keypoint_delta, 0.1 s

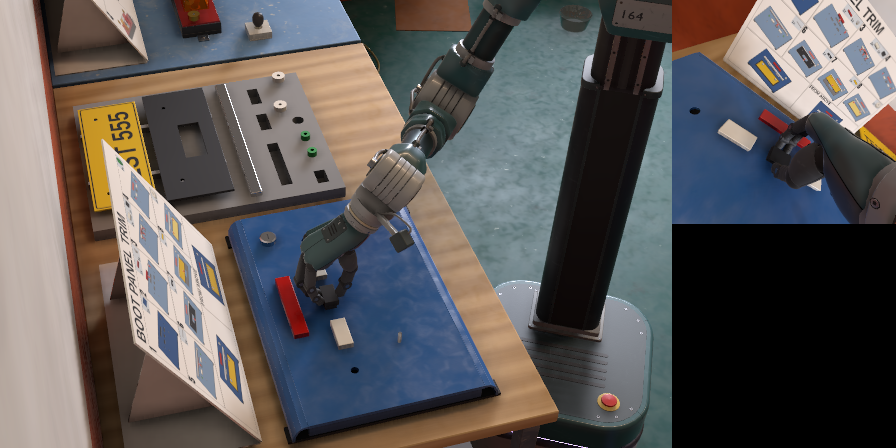R -1 1213 1144, 0 100 -1, -96 0 -27, 20, tips 15 28 125, 23 62 126, 7 63 125, -10 43 56, -22 42 51. Base. Camera 1271, 1 68 73, 100 -1 0

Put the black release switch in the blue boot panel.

R500502500485501496513501504t501511498i499494498m500495498r500500500l500500500 B500500500
